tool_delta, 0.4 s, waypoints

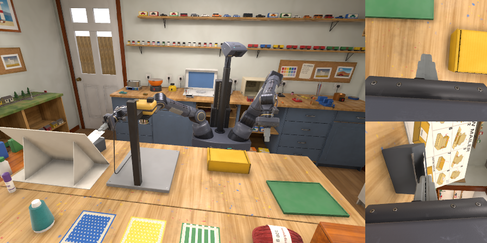R -511 524 1063, -31 20 -93, -7 -98 -19, 0. L 471 469 886, -5 87 -49, -100 0 10, 0. Base. Camera 627, 1 39 92, 100 -3 0

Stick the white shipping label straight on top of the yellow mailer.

R558524492494492525500 L500499499500500500501
